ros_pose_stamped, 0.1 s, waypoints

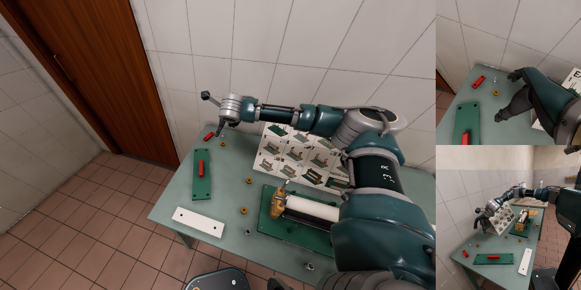R 637 -143 196, 21 24 -95, 77 -64 1, 93, tips 15 -7 125, 24 101 126, 6 101 125, -10 40 66, -22 39 60. Base. Head -11 46. Camera 135 -17 614, 68 -14 -72, -20 -98 0
pose: {position: {x: 0.6365, y: -0.1426, z: 0.1961}, orientation: {x: -0.892, y: -0.422, z: -0.150, w: 0.064}}
gripper: {position: 0.0931}
thumb: {thumb_x: 0.0149, thumb_y: -0.0072, thumb_z: 0.1245}
index: {index_x: 0.0235, index_y: 0.1009, index_z: 0.1256}
middle: {middle_x: 0.0060, middle_y: 0.1009, middle_z: 0.1253}
ring: {ring_x: -0.0099, ring_y: 0.0400, ring_z: 0.0661}
little: {little_x: -0.0217, little_y: 0.0389, little_z: 0.0600}
base: {forward: 0.0000, left: 0.0000, turn_left: 0.000}
head: {pan: -0.199, tilt: 0.800}

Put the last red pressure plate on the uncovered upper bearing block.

pose: {position: {x: 0.6362, y: -0.1427, z: 0.1962}, orientation: {x: -0.891, y: -0.423, z: -0.150, w: 0.065}}
gripper: {position: 0.0932}
thumb: {thumb_x: 0.0149, thumb_y: -0.0073, thumb_z: 0.1247}
index: {index_x: 0.0236, index_y: 0.1008, index_z: 0.1255}
middle: {middle_x: 0.0059, middle_y: 0.1001, middle_z: 0.1252}
ring: {ring_x: -0.0099, ring_y: 0.0400, ring_z: 0.0659}
little: {little_x: -0.0214, little_y: 0.0398, little_z: 0.0593}
base: {forward: 0.0071, left: 0.0083, turn_left: 0.000}
head: {pan: -0.210, tilt: 0.802}
